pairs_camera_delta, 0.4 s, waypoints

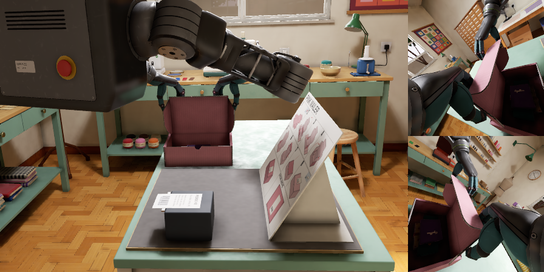R 78 -118 1494, -10 88 47, -76 -38 54, 61, tips 14 8 124, 21 84 125, 4 84 125, -12 85 122. L -114 -115 1504, 18 87 45, -80 40 -45, 60, tips 15 -9 125, 21 -84 125, 4 -84 126, -12 -86 122. Base. Camera 1362, -3 -95 -31

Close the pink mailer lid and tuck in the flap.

R: position x=-16 y=+27 z=-27 rotation rx=+10.6 ry=-2.3 rz=+4.5 grip=-1 thumb thumb_x=+0 thumb_y=+1 thumb_z=+0 index index_x=+0 index_y=+1 index_z=+0 middle middle_x=+0 middle_y=+0 middle_z=+0 ring ring_x=-1 ring_y=-1 ring_z=+0 | L: position x=+15 y=+26 z=-29 rotation rx=+9.5 ry=+1.4 rz=-5.8 grip=-1 thumb thumb_x=+1 thumb_y=-1 thumb_z=+0 index index_x=+0 index_y=+0 index_z=+0 middle middle_x=+0 middle_y=+0 middle_z=+0 ring ring_x=+0 ring_y=+0 ring_z=+0 | base forward=+0 left=+0 turn_left=+0.0
